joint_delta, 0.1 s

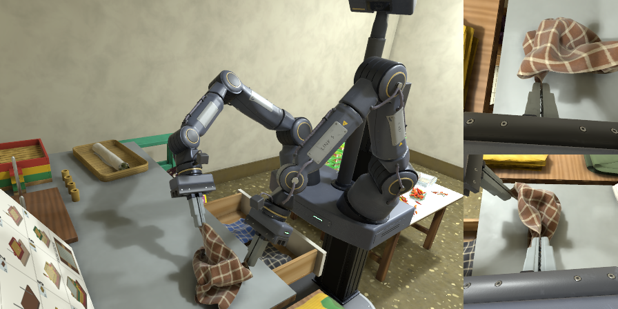R joints 6 55 30 70 -7 47 -80, 617 11 899, 14 65 -75, 99 -3 16, 2. L joints -30 39 -26 107 -38 15 42, 552 148 848, 49 2 -87, -1 -100 -3, 2. Torso joints 444. Base. Camera 997 605 1390, -57 -72 -39, -80 59 7

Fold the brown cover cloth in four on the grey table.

R525483514523502489474501 L574471591481496549384498 B500500500
